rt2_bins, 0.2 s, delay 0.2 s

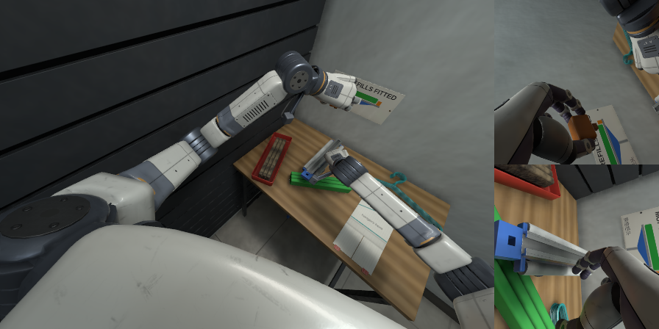R 620 -165 137, 31 -40 -86, 86 50 7, 68, tips 15 5 124, 24 88 126, 6 88 125, -10 40 66, -22 39 60. L 652 -61 406, 81 -19 -56, 20 98 -4, 33, tips 20 -25 126, 26 -73 126, 3 -72 124, -10 -40 66, -22 -39 60. Base. Camera 118 27 707, 54 22 -81, 37 -93 0

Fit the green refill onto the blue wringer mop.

0 130 108 109 129 128 105 75 128 128 128 128 128 128 128 128 128 128 128 128 128 128 128 128 128 128 128 128 128 207 128 128 128 128 128 128 128 128 128 128 128 128 128 128 128 128 128 128
